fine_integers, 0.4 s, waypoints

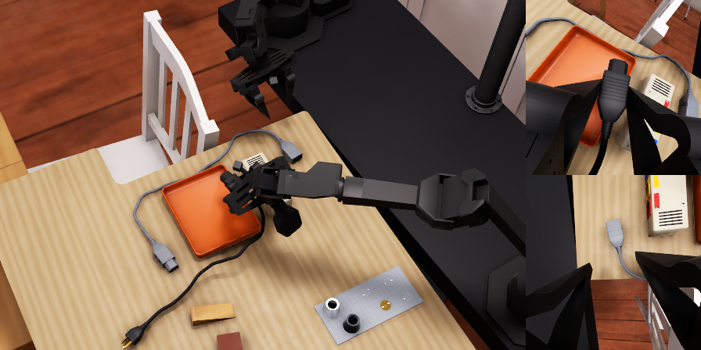R 299 -152 979, -6 46 -88, 100 9 -2, 53. L 474 -31 968, 12 -64 -76, -98 -19 0, 29. Camera 972 773 2401, -32 -46 -83, -84 54 2
29898,-15203,97852,-18482,-20153,-4372,5326,47413,-3139,96827,19938,-16508,7400,2884

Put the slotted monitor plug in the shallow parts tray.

29930,-15455,97901,-18472,-20155,-4363,5326,51293,-5266,91336,20581,-16223,7181,1884
